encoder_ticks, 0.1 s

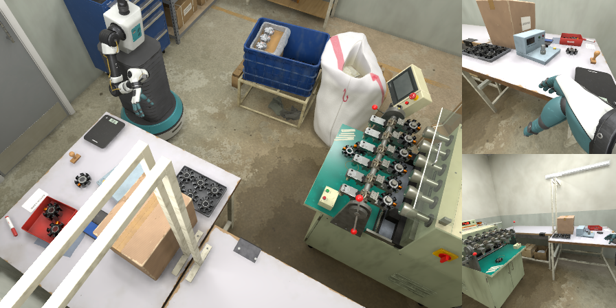R joints 18 23 130 -16 -101 89, 479 -390 894, 59 3 -81, 14 -99 7, 96, tips 15 -9 124, 21 102 125, 4 103 125, -13 103 121, -28 101 104. Torso joints 222. Base. Camera 1628 -1212 2469, -28 44 -85, 84 54 0
2251,2308,3523,1871,895,3061,96,15,-9,124,21,102,125,4,103,125,-13,103,121,-28,101,104,222,0,0,2048

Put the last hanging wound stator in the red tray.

2250,2310,3523,1872,895,3063,96,15,-9,124,21,103,125,4,103,125,-13,103,121,-28,103,103,222,16,32,2035
